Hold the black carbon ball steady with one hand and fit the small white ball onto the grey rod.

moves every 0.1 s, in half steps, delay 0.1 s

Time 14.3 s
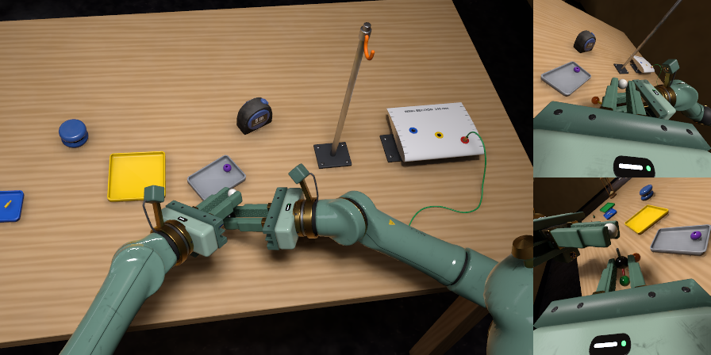C557 R499725373407533516525526593021e616714335 L502712378562522575576461449016e447693267

L500510498
L499514496
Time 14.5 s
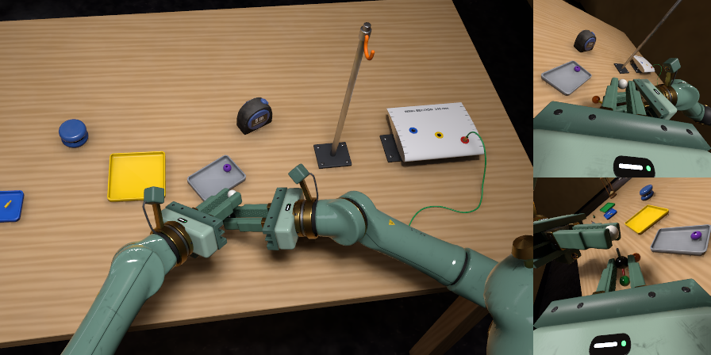C557 R499725373407533516525526593021e616714335 L502713378562522575576461449016e448694267

L497514496
L497512496
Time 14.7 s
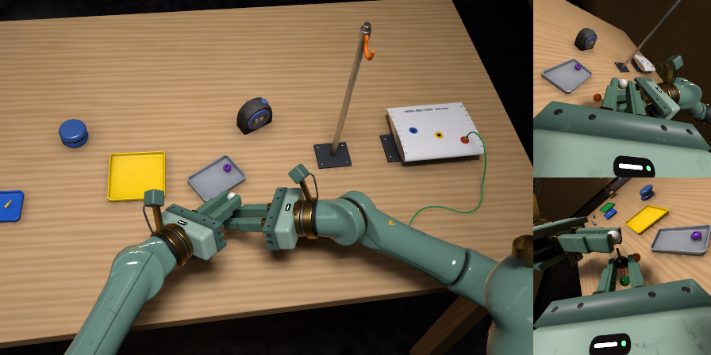C557 R499725373407533516525526593021e616714335 L502715377562522575576461448016e448696267

L499508496
hold
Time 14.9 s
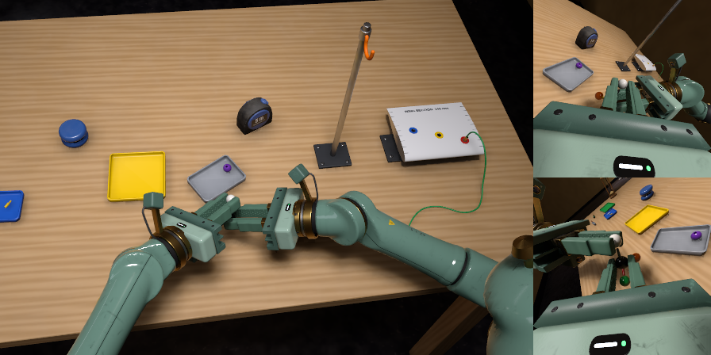C557 R499725373407533516525526593021e616714335 L502716377562522575576461449016e449697266

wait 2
L502500500
L502502498
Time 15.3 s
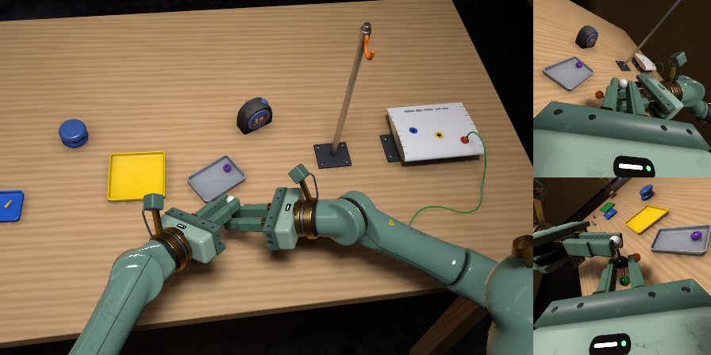C557 R499725373407533516525526593021e616714335 L502716377562522575576461449016e449697266

hold
L500502498
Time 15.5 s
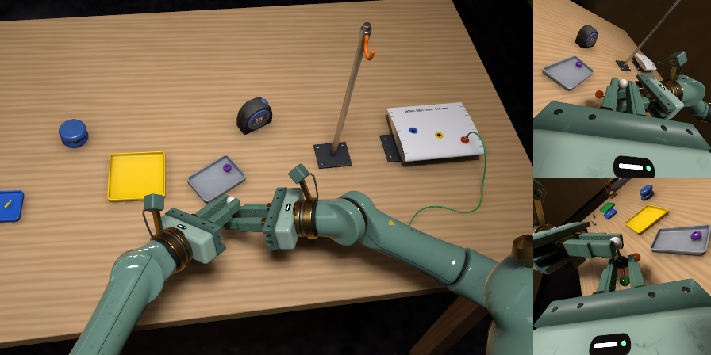C557 R499725373407533516525526593021e616714335 L502717377562522575576461449016e449697266

L500502498
L502504498
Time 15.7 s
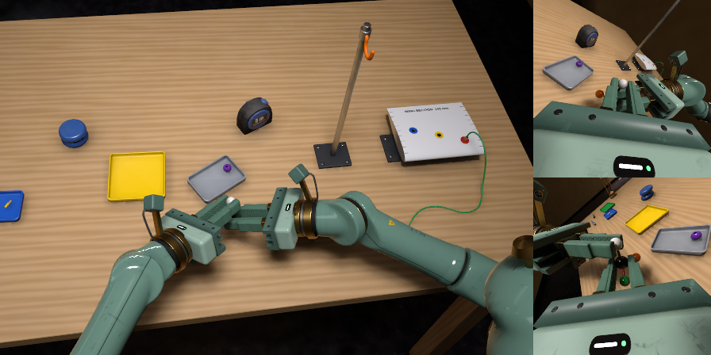C557 R499725373407533516525526593021e616714335 L502717377562522575576461448016e449698265

R502496500 L502504498
R502494500 L500504498
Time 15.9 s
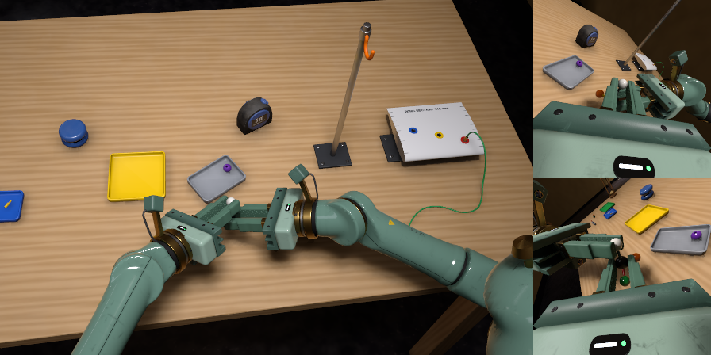C557 R499726373407533516525526593021e616714335 L502717377562522575576461449016e449698265

R500492502 L500506498
R500490502 L499508496
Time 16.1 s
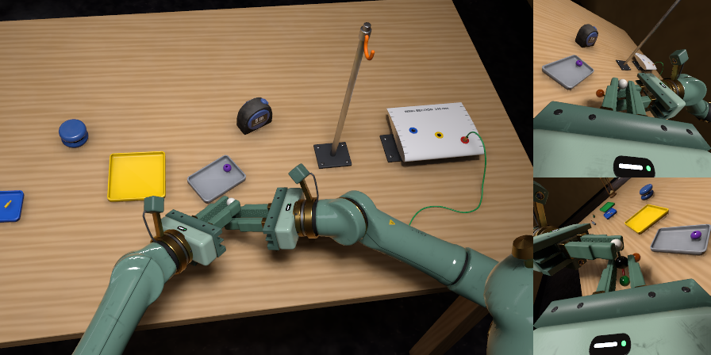C557 R500725373407533515525526593021e616714335 L502718377562522575576461448016e450699265

R500486502500500502500 L499510496
R500484502 L499512494
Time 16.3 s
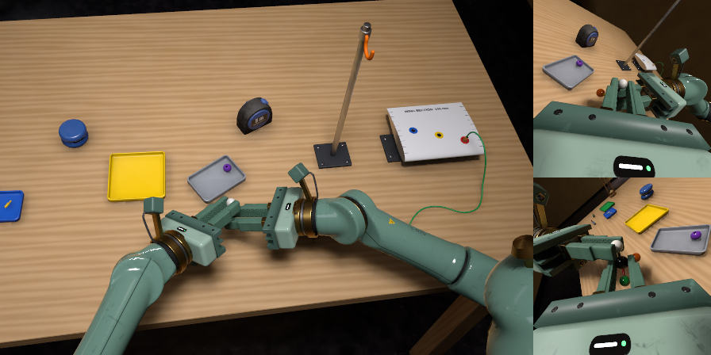C557 R500725373407534515525527593021e616714336 L502718377562521576576461448016e450699265

R501484504 L499514494
R501486504 L499512496
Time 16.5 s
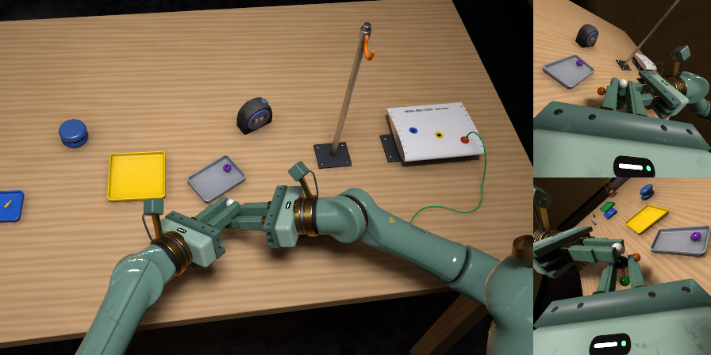C557 R500725373407534515525527593021e616713336 L502718376562521576576461448016e451700265

R501484504
hold
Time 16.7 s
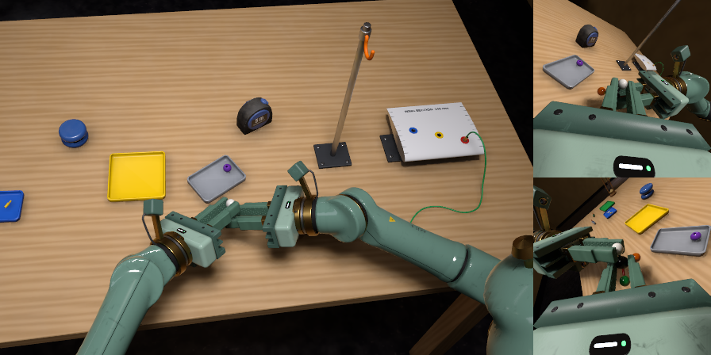C557 R500725374407535515525527593021e616713336 L502718377562520576576461448016e451701264

hold
R500490500 L501510494496500503500
R500494500 L501508496
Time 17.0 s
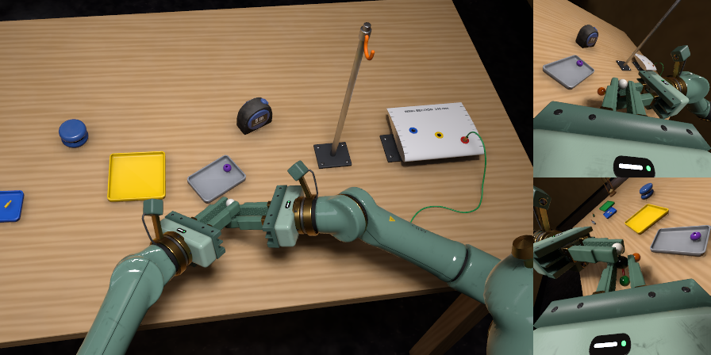C557 R500725374407535515525527593021e616713336 L502718376562520576576461448016e451701264

R500498498 L502504498
R500502498 L500500498
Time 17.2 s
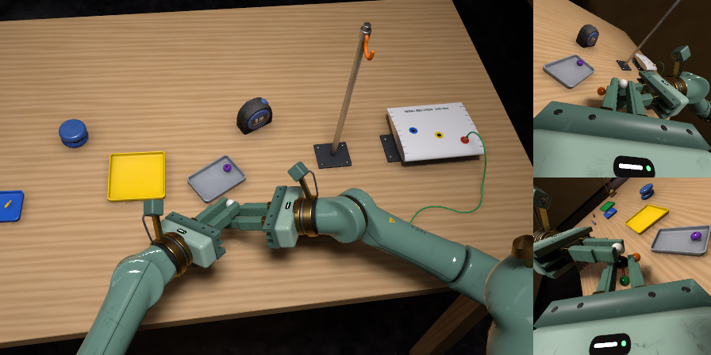C557 R500725373407534515525527593021e616713336 L502719376562521576576461448016e451700264

hold
R502502498 L502498500500500500500
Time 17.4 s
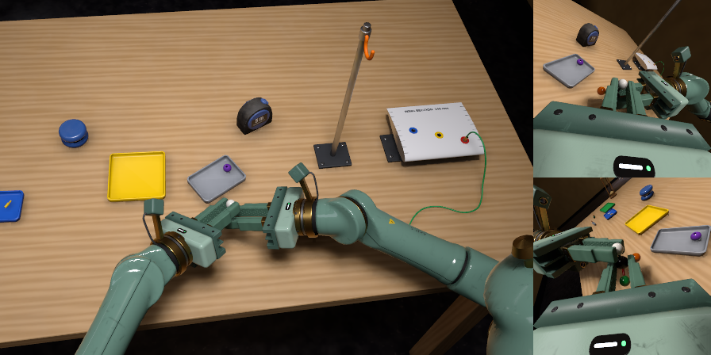C557 R499725373407533515525527593021e616714335 L502719376562522575576461449016e450699265

hold
hold
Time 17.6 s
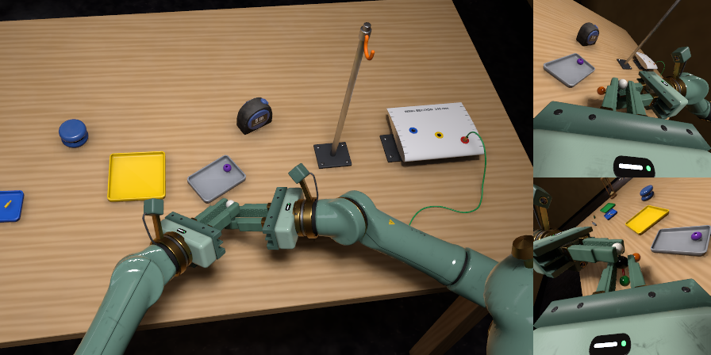C557 R499725373407533515525527593021e616714335 L502719376562522575576461449016e450699265

L500498500
L500500500500500500510
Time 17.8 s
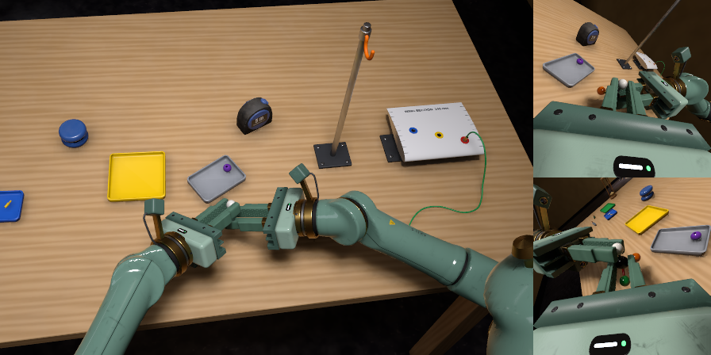C557 R500725373407532516525527593021e616714335 L502719376562522575576461449016e450699265

L500500500500500500507
L498498498
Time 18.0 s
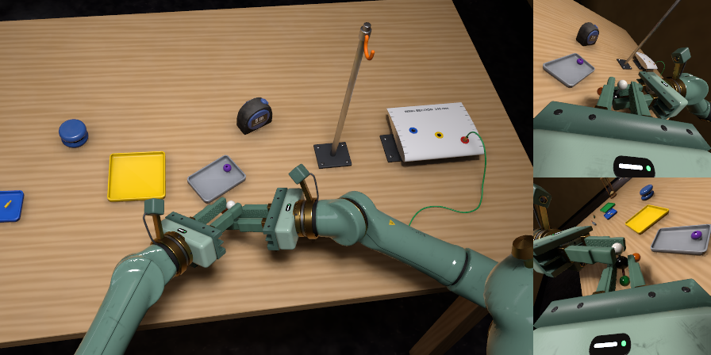C557 R500725373407533515525527593021e616714335 L502719376562522575576461449026e450699265

R500498500 L493492493
L486484490
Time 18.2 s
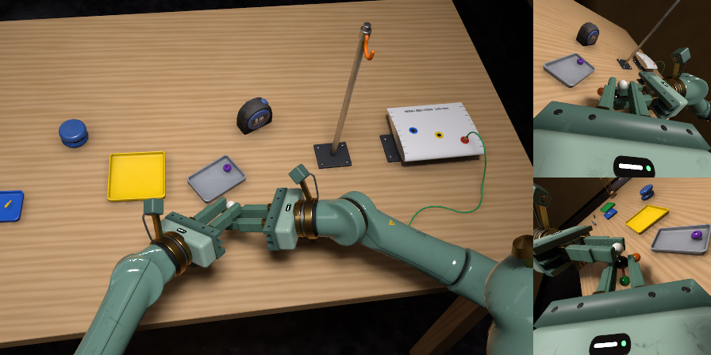C557 R500725373407533515525527593021e616714335 L501719376562522575576461449023e450699265

L479474485
R500500500502500500500 L471466483e492476479
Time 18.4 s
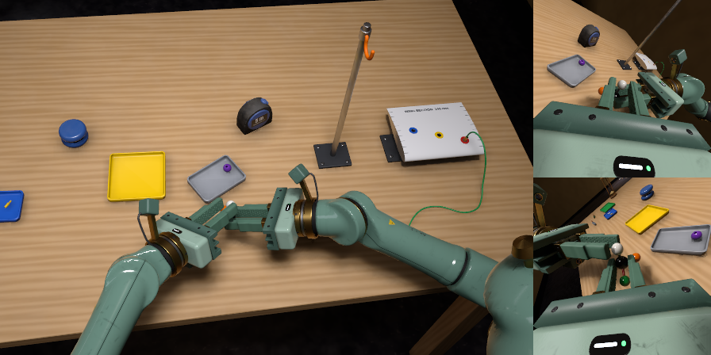C557 R499725373407533515525527593021e616714335 L499717375562522575576461449023e450698263

R492502499510498496500 L462464480e494478475
R482508499519496493500 L458464481e498486476
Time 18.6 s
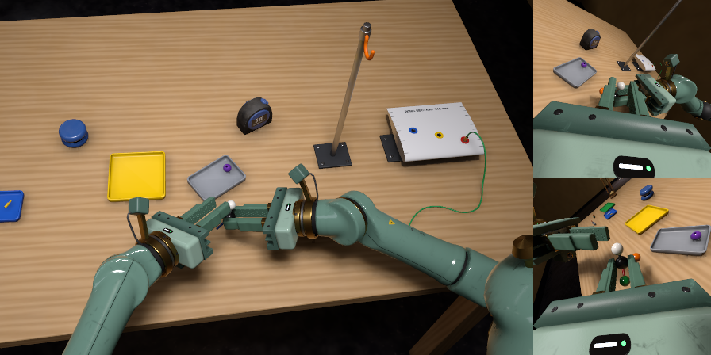C557 R499726373407533516525525594021e616714335 L495713373562522575577461449023e449696261

R470516501525496490500 L456466483e500492478
R462522503527496489500 L456466483502500500537e501492480
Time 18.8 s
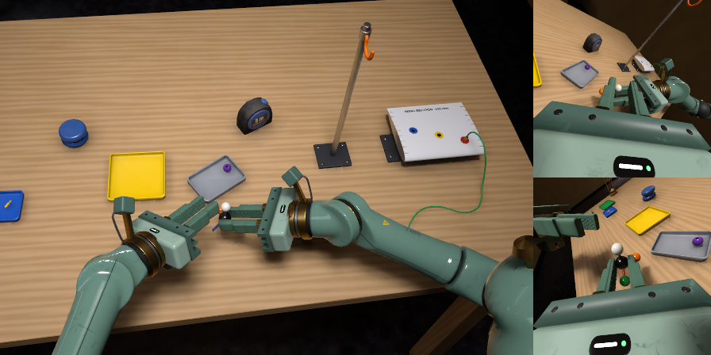C557 R498726373407534516524519595021e614713336 L492710371562522576577461449023e448694258

R458528501528496487500 L460468483
R458532501528496487500 L463472484
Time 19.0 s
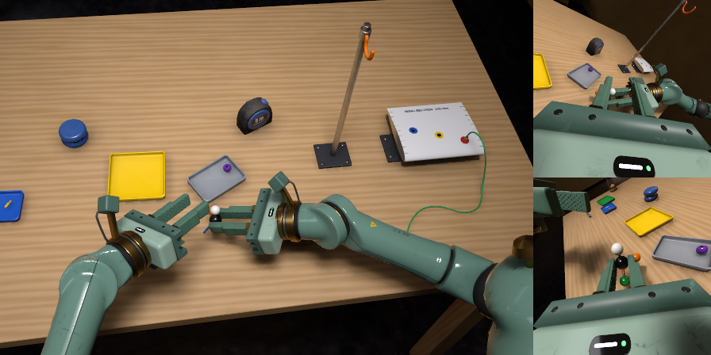C557 R492730374409537519522506597021e610710335 L486706369561522576577461449049e448693256

R466534502526496487500 L472476489
R476532502523498490500 L481482493500502500500
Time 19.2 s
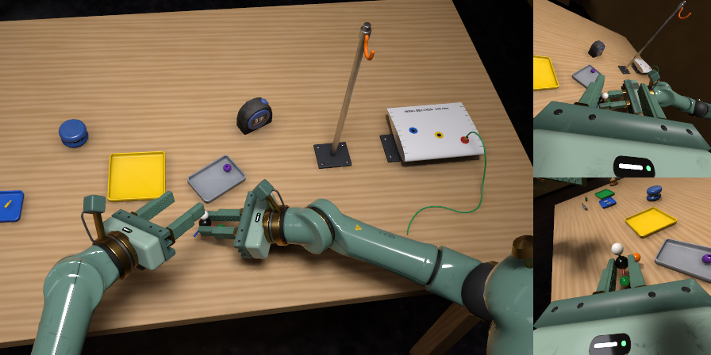C557 R488733374410539521520495598021e604708334 L482703367561522576577461449060e449692254

R486526502513498494500 L491490495
R494520501
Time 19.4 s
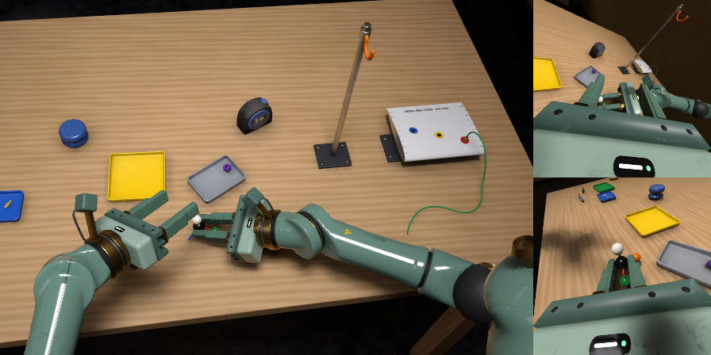C557 R485737374411540523519487597021e600706333 L480701367562522575576461449060e449692254

R498510500
hold
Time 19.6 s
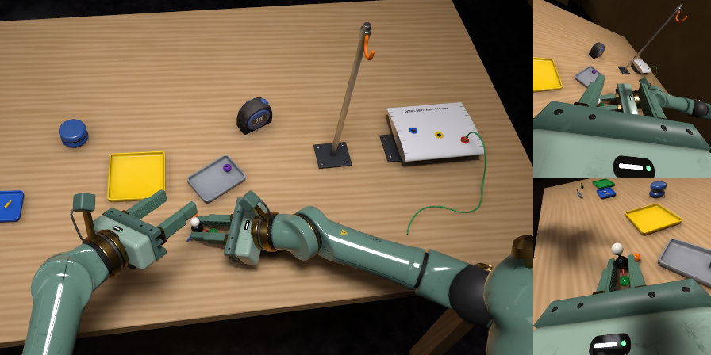C557 R485739374412541523519486597021e599705332 L480701367562522575576461449060e449692253

hold
hold
R502500500500500500510
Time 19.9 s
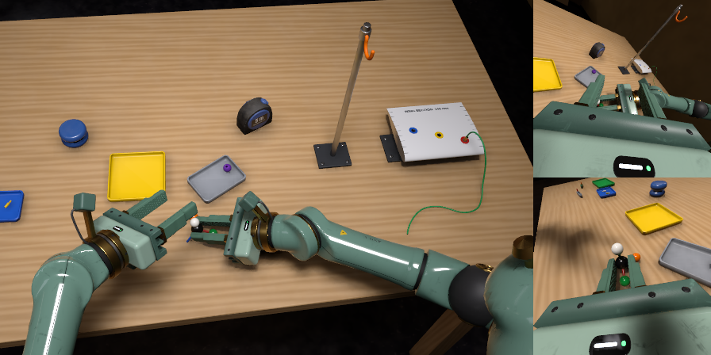C557 R485739374412541523519486597021e598705332 L480701367562522575576461448060e449692253

hold
hold
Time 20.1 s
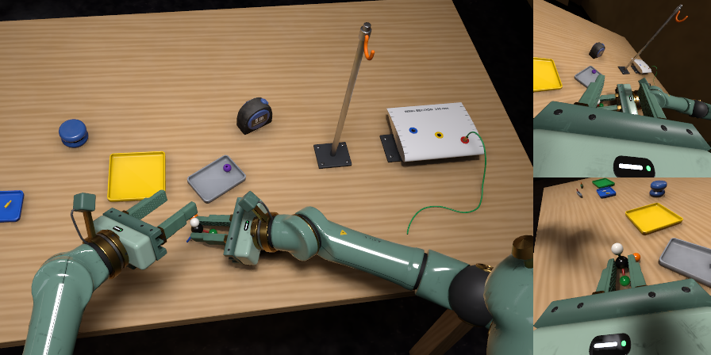C557 R485739374412541523519486597031e598705332 L480701367562522575576461448060e449692253

R500498498
R504494497
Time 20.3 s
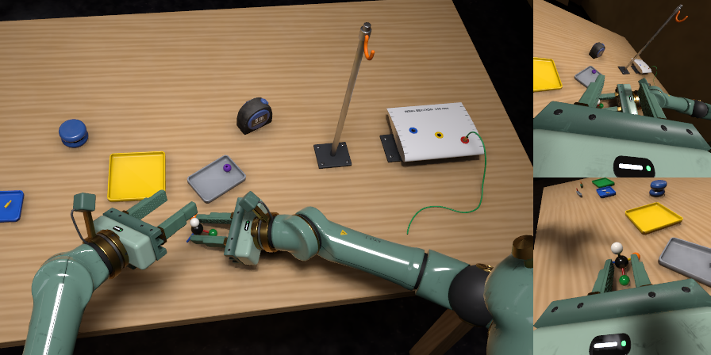C557 R485739374412541523519486597031e598705332 L480701367562522575576461449060e449692253

R513486494
R523480492
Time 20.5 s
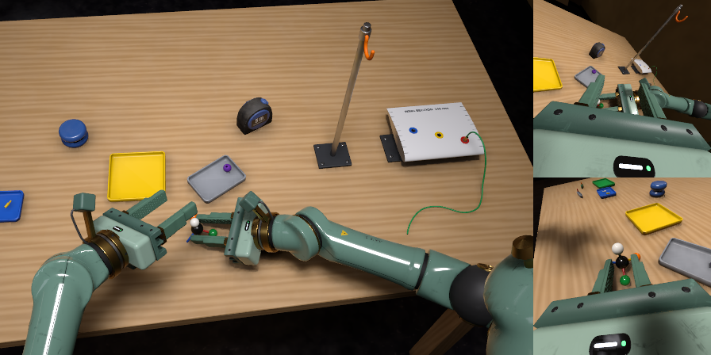C557 R485738374412541523519486597031e599705332 L480701367562522575576461448060e449692253

R531472491
R537466490
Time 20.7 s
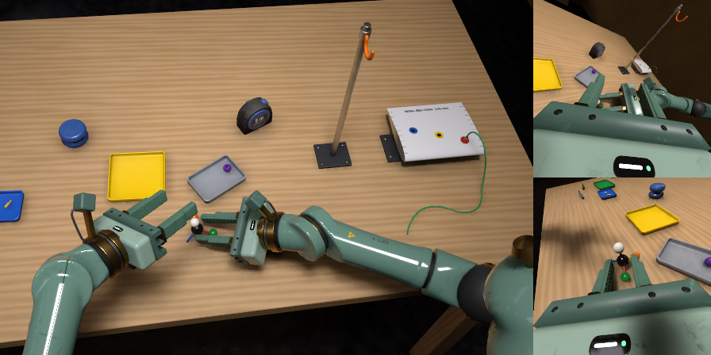C557 R488736373412541523519486597031e603707333 L480701367562522575576461448060e449692253

R539464491
R535466492500500500529
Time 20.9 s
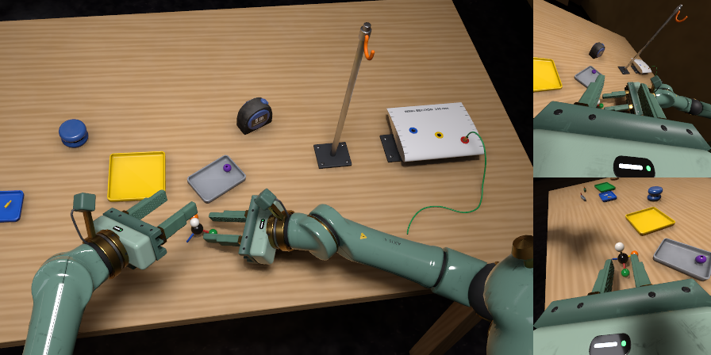C557 R492732372412541523519486597031e608709335 L480701367562522575576461448060e449692253

R531468491
R527472491
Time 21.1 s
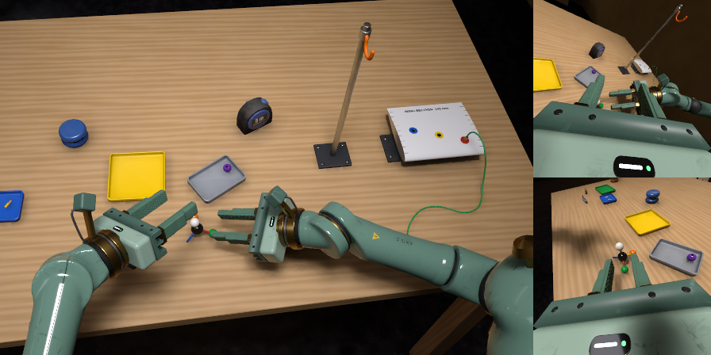C557 R496728371412541523519486597031e612711336 L480701367562522575576461448060e449692253

R523478494
R516486497
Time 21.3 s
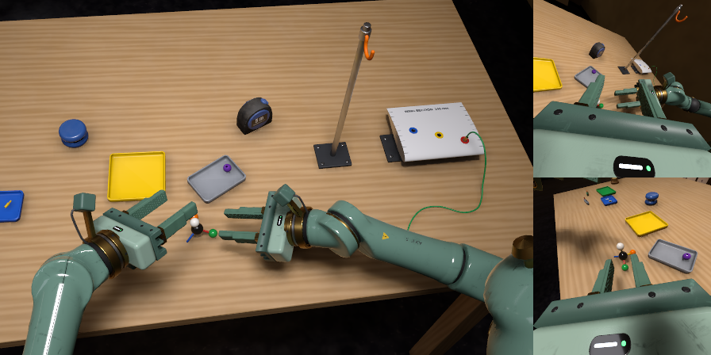C557 R499726370412541523519486597032e616711337 L480701367562522575576461448060e449692253

hold
hold
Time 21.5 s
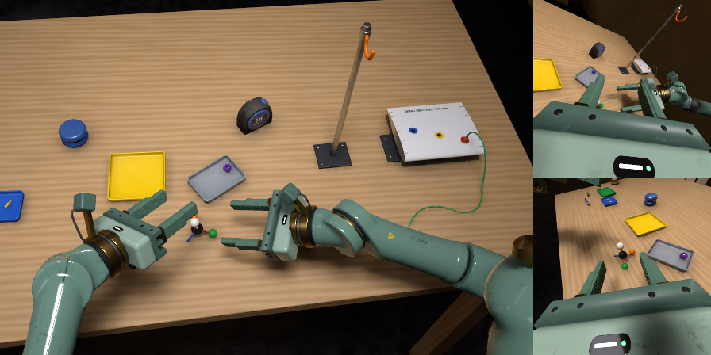C557 R500725370412541523519486597060e618711338 L480701367562522575576461448060e449692253

hold
R500498498
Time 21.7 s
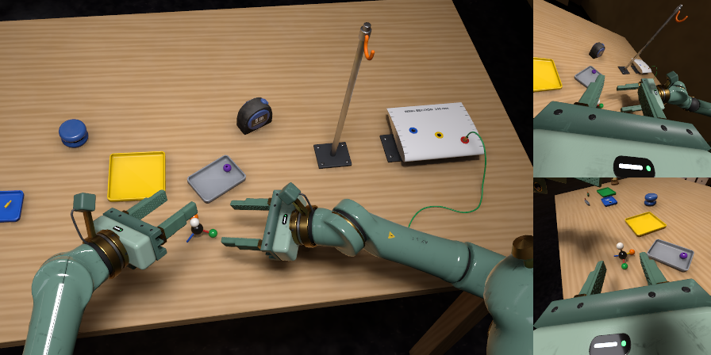C557 R500725370412541523519486597060e618711338 L480701367562522575576461448060e449692253

hold
hold
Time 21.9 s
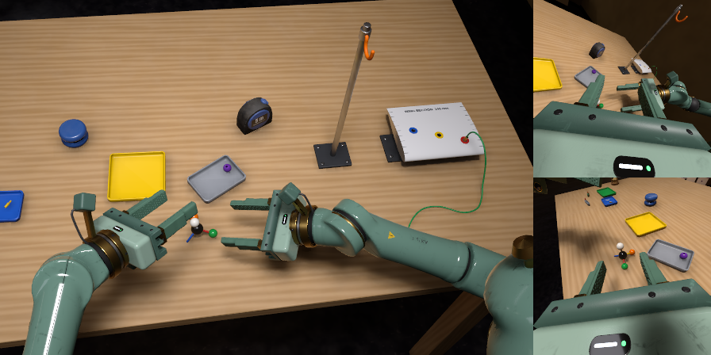C557 R500725370412541523519486597060e618711338 L480701367562522575576461448060e449692253

hold
hold
